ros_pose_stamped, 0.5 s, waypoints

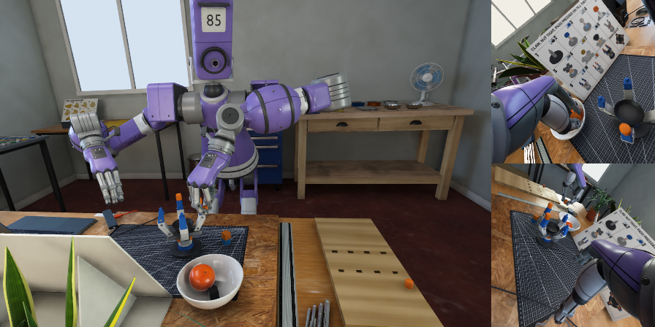R 416 -258 171, 0 -1 -100, 70 71 -1, 96, tips 15 -12 123, 21 106 124, 4 106 125, -13 107 122. L 524 50 181, -5 -2 -100, -90 42 3, 6, tips 14 -34 124, 24 -55 126, 6 -56 125, -10 -42 56. Base. Camera 1081 223 479, -94 -11 -32, -11 99 -4
right_pose: {position: {x: 0.4163, y: -0.2581, z: 0.1706}, orientation: {x: 0.380, y: 0.925, z: -0.004, w: 0.001}}
right_gripper: {position: 0.0960}
right_thumb: {thumb_x: 0.0151, thumb_y: -0.0121, thumb_z: 0.1230}
right_index: {index_x: 0.0211, index_y: 0.1057, index_z: 0.1242}
right_middle: {middle_x: 0.0040, middle_y: 0.1064, middle_z: 0.1253}
right_ring: {ring_x: -0.0125, ring_y: 0.1068, ring_z: 0.1216}
left_pose: {position: {x: 0.5236, y: 0.0501, z: 0.1805}, orientation: {x: 0.536, y: -0.844, z: -0.003, w: 0.025}}
left_gripper: {position: 0.0060}
left_thumb: {thumb_x: 0.0142, thumb_y: -0.0345, thumb_z: 0.1241}
left_index: {index_x: 0.0236, index_y: -0.0552, index_z: 0.1260}
left_middle: {middle_x: 0.0058, middle_y: -0.0558, middle_z: 0.1250}
left_ring: {ring_x: -0.0100, ring_y: -0.0423, ring_z: 0.0562}
base: {forward: 0.0000, left: 0.0000, turn_left: 0.000}

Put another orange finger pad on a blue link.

right_pose: {position: {x: 0.4164, y: -0.2582, z: 0.1709}, orientation: {x: 0.380, y: 0.925, z: -0.003, w: 0.001}}
right_thumb: {thumb_x: 0.0149, thumb_y: -0.0120, thumb_z: 0.1231}
right_index: {index_x: 0.0211, index_y: 0.1056, index_z: 0.1243}
right_middle: {middle_x: 0.0039, middle_y: 0.1063, middle_z: 0.1253}
right_ring: {ring_x: -0.0126, ring_y: 0.1067, ring_z: 0.1216}
left_pose: {position: {x: 0.5146, y: -0.0125, z: 0.1802}, orientation: {x: 0.505, y: -0.863, z: -0.002, w: 0.032}}
left_gripper: {position: 0.0000}
left_thumb: {thumb_x: 0.0166, thumb_y: -0.0454, thumb_z: 0.1207}
left_index: {index_x: 0.0218, index_y: -0.0473, index_z: 0.1231}
left_middle: {middle_x: 0.0064, middle_y: -0.0523, middle_z: 0.1234}
left_ring: {ring_x: -0.0099, ring_y: -0.0416, ring_z: 0.0568}
base: {forward: -0.0001, left: 0.0000, turn_left: 0.000}
